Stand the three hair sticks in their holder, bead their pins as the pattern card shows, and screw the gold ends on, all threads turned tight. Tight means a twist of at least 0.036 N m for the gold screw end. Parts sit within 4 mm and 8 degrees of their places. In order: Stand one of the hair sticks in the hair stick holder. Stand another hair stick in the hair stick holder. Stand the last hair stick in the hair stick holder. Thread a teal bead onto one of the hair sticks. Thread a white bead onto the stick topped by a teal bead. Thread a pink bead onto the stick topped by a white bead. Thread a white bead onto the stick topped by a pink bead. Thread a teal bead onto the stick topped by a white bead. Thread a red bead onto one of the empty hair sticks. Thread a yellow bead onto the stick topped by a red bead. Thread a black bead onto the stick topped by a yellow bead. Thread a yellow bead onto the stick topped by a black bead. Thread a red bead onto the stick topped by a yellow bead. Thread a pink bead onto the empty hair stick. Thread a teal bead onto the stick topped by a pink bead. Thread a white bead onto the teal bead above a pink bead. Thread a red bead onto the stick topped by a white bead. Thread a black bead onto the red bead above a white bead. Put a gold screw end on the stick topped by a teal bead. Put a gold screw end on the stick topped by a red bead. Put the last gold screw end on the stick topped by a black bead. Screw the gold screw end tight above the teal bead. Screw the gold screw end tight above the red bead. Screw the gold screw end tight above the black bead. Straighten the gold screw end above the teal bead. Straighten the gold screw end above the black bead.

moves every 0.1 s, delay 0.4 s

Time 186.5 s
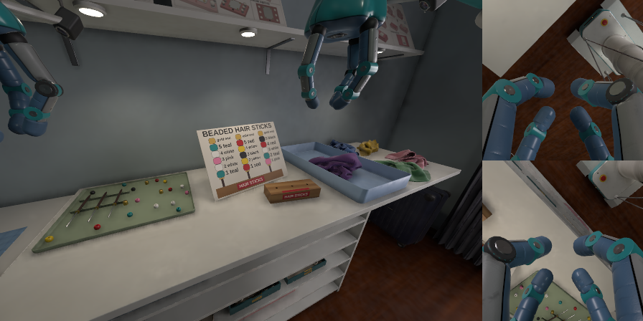C524 R532504312499600502410500456029t500478623i521500623m500521623r479500623e602468318 L443509290500600499591500542024t500519623i519500623m500481623r481500623e387466245 E475523

R486520517508492504500e496520502
R485522519509492504500
R485524520511491504500
R484526521513489504500e498524499
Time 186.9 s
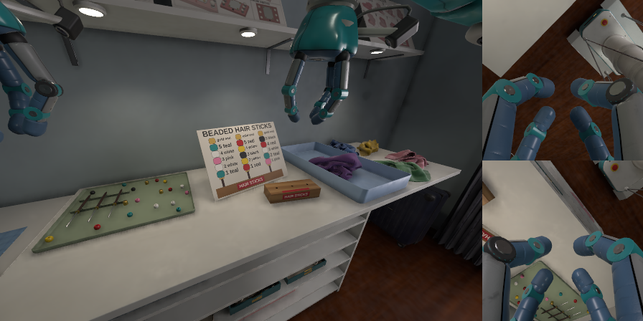C524 R527510318494599508413498450029t500478623i522500623m500521623r479500623e601472319 L443509290500600499591500542024t500519623i519500623m500481623r481500623e387466245 E475523

R484527521514488504500e496527498
R484527521514487503500e498527497
R485528520516486502500e497526496
R485529518518485501500e497528494
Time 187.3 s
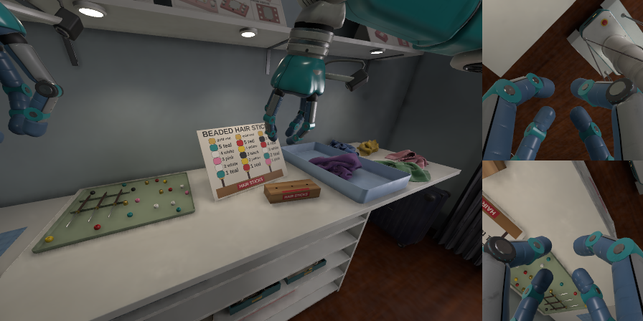C524 R520521327486597521421502439029t500478623i522500623m500521623r478500623e599480319 L443509290500600499591500542024t500519623i519500623m500481623r481500623e387466245 E475523

R486529516519484499500e497531492
R486528514520484498500e497533490
R487527511521484497500e498531489
R488526508522483496500e499531487
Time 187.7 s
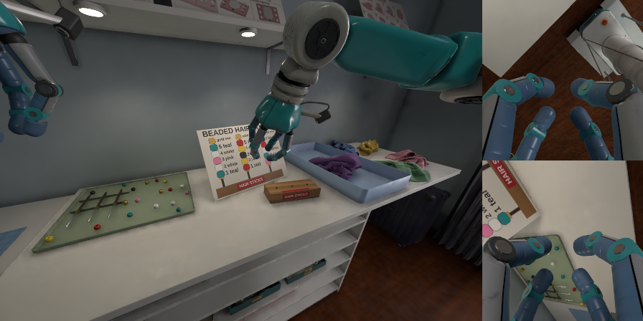C524 R513533337477590537434514426029t500478623i522500623m500521623r478500623e598491318 L443509290500600499591500541024t500519623i519500623m500481623r481500623e387466245 E475523

R488525504523482495500e500532484
R489523499523482494500e500532482
R489521494524483492500e500530481
R489519490524483491500e500529480
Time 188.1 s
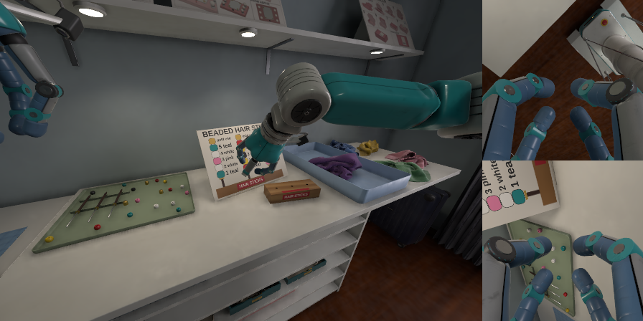C524 R507545343468577555455539420029t500478623i522500623m500521623r478500623e596505314 L443509290500600499591500542024t500519623i519500623m500481623r481500623e387466245 E475523

R489517485525482491500e501529477
R489515481525483490500e501527477
R489514476524483490500e501525476
R488512472524483490500e501524474
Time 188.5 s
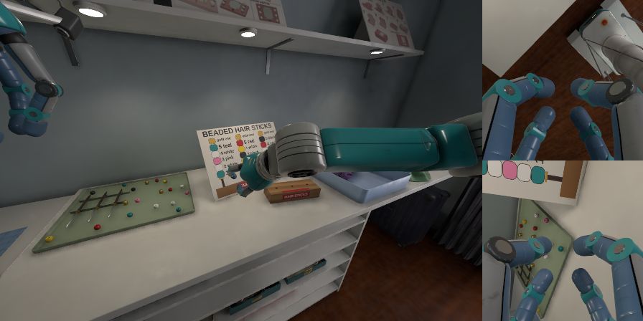C524 R501555342458559569481569430029t500478623i522500623m500521623r478500623e596518307 L443509290500600499591500542024t500519623i519500623m500481623r481500623e387466245 E475523

R488510469524484490500e501523474
R488508466524485490500e500521474
R489506464524485490500e501518474
R489505462523486490500e501516474
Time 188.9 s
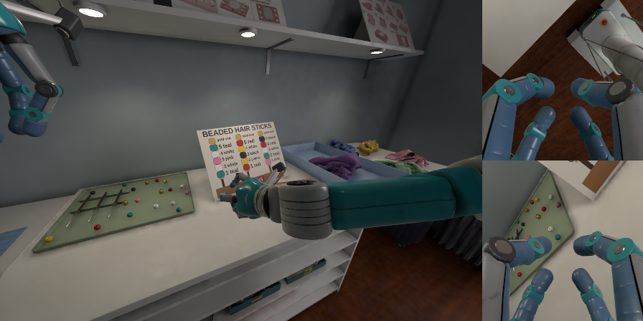C524 R496561334446540574508590457029t500478623i522500623m500521623r478500623e596529298 L443509290500600499591500542024t500519623i519500623m500481623r481500623e387466245 E475523

R490504461522487491500e501515475
R490503461521488492500e501513476
R491501462519489493500e500511478
R492501464518490493500e500510480
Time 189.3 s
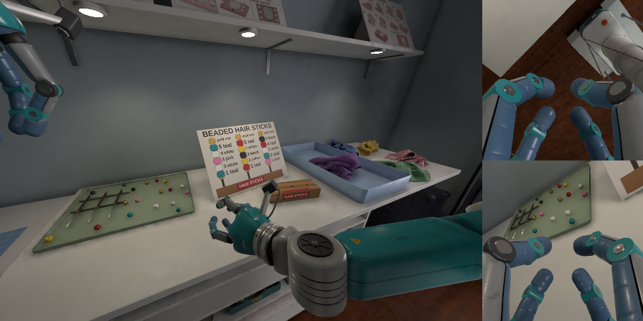C524 R490565319435523572528596495029t500478623i522500623m500521623r478500623e596538287 L443509290500600499591500542024t500519623i519500623m500481623r481500623e387466245 E475523

R493501467516491494500e500508481
R493500469514492495500e500507483
R494499472513493496500e500506485
R496499476511494496500e500505488
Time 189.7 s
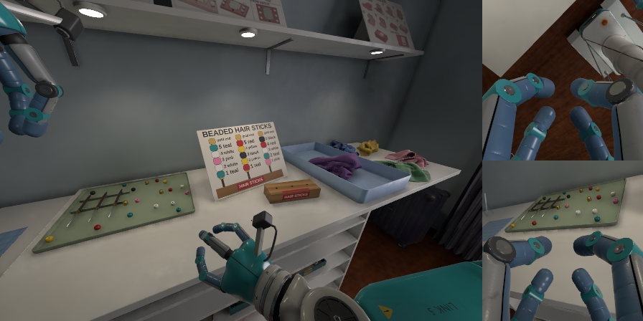C524 R486566303425510565537589528029t500478623i522500623m500521623r478500623e597544276 L443509290500600499591500542024t500519623i519500623m500481623r481500623e387466245 E475523

R497498480509496497500e500503490
R497498485507497498500e499502492
R498499489505497499500e500501494
R499499494503498499500
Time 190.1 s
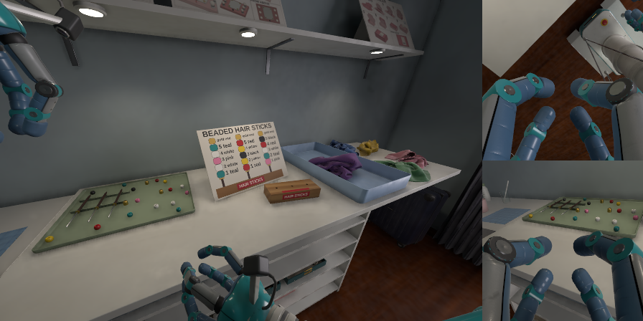C524 R483566290418503558539577550029t500478623i522500623m500521623r478500623e597547269 L443509290500600499591500542024t500519623i519500623m500481623r481500623e387466245 E475523

R500499498
hold
hold
hold
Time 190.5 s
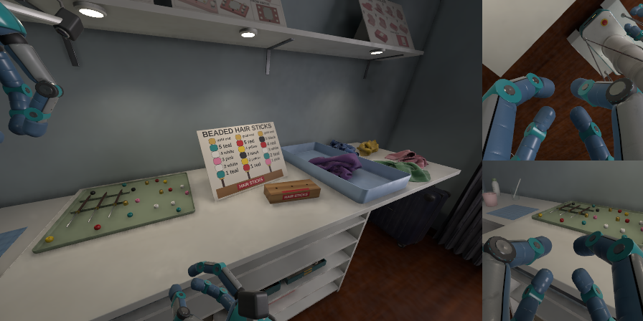C524 R482566284416500554538571559029t500478623i522500623m500521623r478500623e597549265 L443509290500600499591500542024t500519623i519500623m500481623r481500623e387466245 E475523

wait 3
E506500
E525501
E554503
E587505
E616507
